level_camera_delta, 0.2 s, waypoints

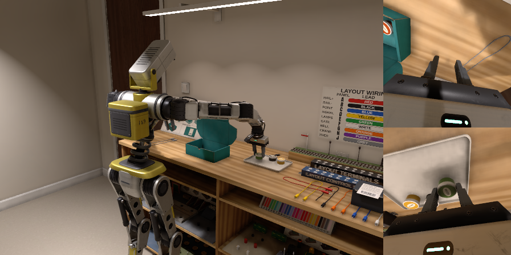R 394 605 1620, 16 97 18, -74 0 68, 43. L -144 512 1874, 18 98 7, -80 10 59, 40. Base. Camera 647, 0 26 97, 100 1 0

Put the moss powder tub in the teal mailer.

R480454490500502500490 L499500500501500500500 B500500500
